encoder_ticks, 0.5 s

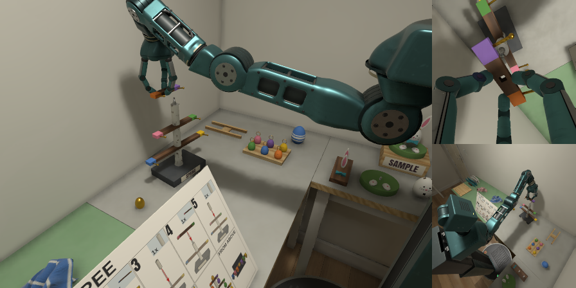R joints -17 92 33 -39 -108 -127, 662 109 327, -3 0 -100, -58 82 2, 32, tips 0 -26 153, 18 11 154, -23 13 153. Torso joints 511. Base. Camera 32 612 617, 54 -66 -53, -77 -64 1
1856,3099,2428,1601,819,599,32,0,-26,153,18,11,154,-23,13,153,511,0,0,2048

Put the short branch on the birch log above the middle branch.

1876,3019,2592,1584,766,523,17,0,-24,152,7,4,149,-19,11,152,511,0,0,2048
